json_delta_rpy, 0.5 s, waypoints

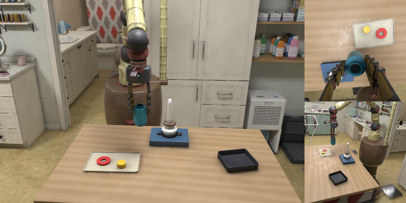R 625 88 1080, -2 1 -100, -12 -99 0, 52. Base. Camera 1662 164 1545, -92 -2 -39, -2 100 -1

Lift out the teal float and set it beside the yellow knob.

{"arm": {"position": {"x": 40.3, "y": -42.0, "z": -105.9}, "rotation": {"roll": -0.2, "pitch": -0.6, "yaw": -7.9}, "grip": 0.35}, "base": {"forward": 0.0, "left": -0.1, "turn_left": 0.0}}
